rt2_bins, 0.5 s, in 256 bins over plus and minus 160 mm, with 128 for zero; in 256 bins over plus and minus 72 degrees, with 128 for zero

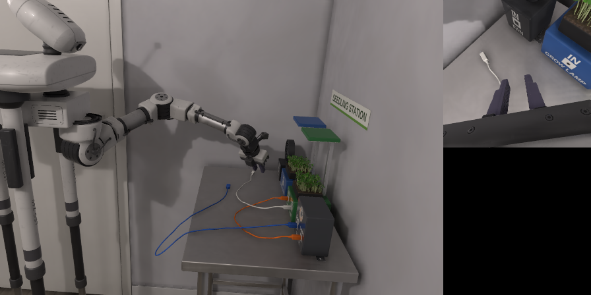R 877 247 83, 36 48 -80, 80 -60 0, 27. Camera 657 -1081 612, 4 95 -32, 100 -2 5

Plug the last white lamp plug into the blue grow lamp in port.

0 115 183 121 128 128 158 193
